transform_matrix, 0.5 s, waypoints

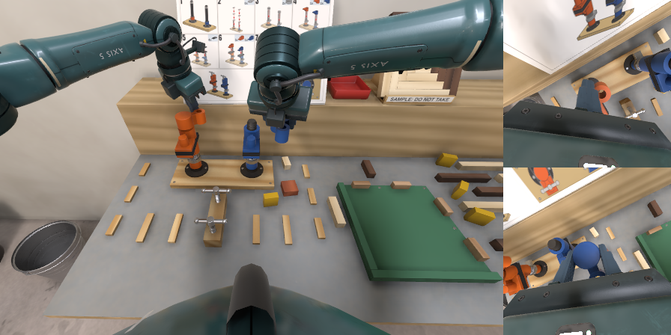R 536 -67 238, 57 -15 -81, -26 -97 0, 43. L 643 157 210, 29 -8 -95, -67 -72 -15, 0. Base. Head 0 44. Camera 112 0 500, 72 0 -69, 0 -100 0
right matrix: 0.781 -0.261 0.567 0.536 -0.214 -0.965 -0.150 -0.067 0.587 -0.004 -0.810 0.238; gripper: 0.043
left matrix: 0.678 -0.674 0.293 0.643 -0.686 -0.724 -0.080 0.157 0.266 -0.147 -0.953 0.210; gripper: 0.000
base: 0.000 0.000 0.000
head: -0.001 0.767

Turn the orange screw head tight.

right matrix: 0.781 -0.261 0.567 0.535 -0.214 -0.965 -0.150 -0.067 0.587 -0.004 -0.810 0.239; gripper: 0.034
left matrix: 0.677 -0.673 0.298 0.570 -0.685 -0.724 -0.081 0.142 0.270 -0.149 -0.951 0.210
